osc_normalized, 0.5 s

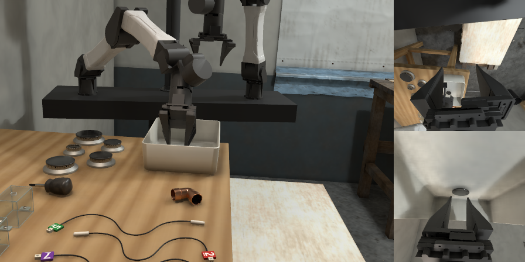R 592 -15 31, 65 -10 -75, 16 99 1, 35. L 252 97 210, 2 -1 -100, -2 100 -2, 75. Camera 1573 -88 384, -95 11 -29, 11 99 5

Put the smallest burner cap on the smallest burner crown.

[-0.022, 0.044, -0.013, -0.011, 0.071, 0.236, -0.41, 0.000, 0.000, 0.000, 0.000, 0.000, 0.000, -1.00]
